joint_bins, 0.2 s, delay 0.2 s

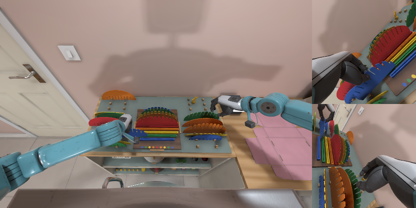R joints 48 71 -73 104 78 -26 -11, 449 -297 215, 11 9 -99, 77 63 14, 20, tips 15 30 124, 21 64 126, 4 64 125. L joints 28 38 -66 117 3 -77 67, 389 136 150, 4 3 -100, -100 7 -4, 0, tips 16 -40 124, 20 -53 125, 4 -51 125. Torso joints 476. Base. Head 0 52. Camera 100 0 726, 61 0 -79, 0 -100 0

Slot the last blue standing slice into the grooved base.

128 128 128 128 127 128 129 51 128 128 128 128 128 128 128 128 128 131 102 122 116 119 117 125 0 128 128 128 128 128 128 128 128 128 128 128 128 128 128 128
